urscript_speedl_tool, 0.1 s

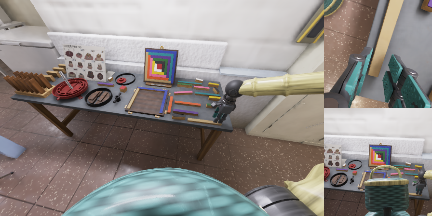R 352 574 448, -1 100 0, 17 0 99, 30. Base. Camera 1347, 0 73 68, 100 0 0

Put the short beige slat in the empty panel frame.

speedl(in_tool([-0.006, 0.001, 0.036, -0.01, -0.03, -0.01]), a=5)
rq_move(186)
set_base([0.000, 0.000, 0.00])
